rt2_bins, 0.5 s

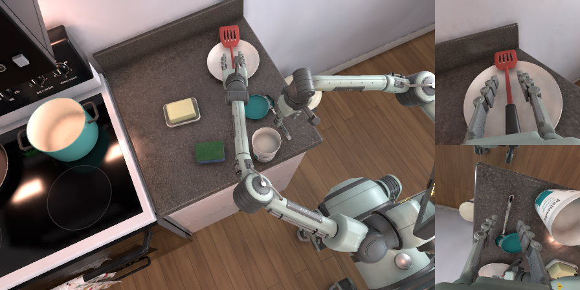R 507 221 77, 11 0 -99, -2 100 0, 45. L 832 261 39, 87 -33 -36, -33 -94 6, 45. Camera 155 551 1007, 36 -9 -93, -41 -91 -7

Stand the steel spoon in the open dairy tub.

0 128 127 89 128 128 128 156 113 133 171 128 128 128 156
